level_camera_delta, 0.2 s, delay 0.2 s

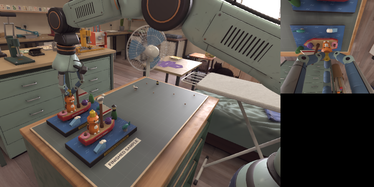R -260 284 569, -9 100 2, -90 -8 -43, 11, tips 0 -15 145, 11 6 146, -12 6 146. Base. Camera 433, 3 44 90, 100 -6 0

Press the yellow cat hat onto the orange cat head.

R499510500500500500506t500523486i472482477m528484477 B500500500
